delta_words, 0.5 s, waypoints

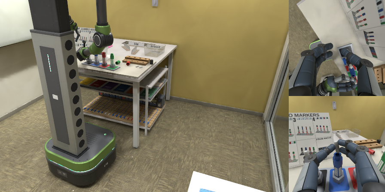R -417 513 1922, 53 0 85, 85 -6 -52, 7, tips 0 -12 145, 12 10 147, -12 13 147. L -610 475 2012, 0 100 0, 79 0 61, 20, tips 0 19 145, 12 -18 147, -12 -18 147. Base. Camera 1437, 1 45 89, 100 -2 0

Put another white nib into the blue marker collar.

R right 1 down 6 away 1 tipaway 6 tipleft 6 close 7t500505498i500495498m500495498 L right 0 open 1t500501500i500500500m500500500 B500500500
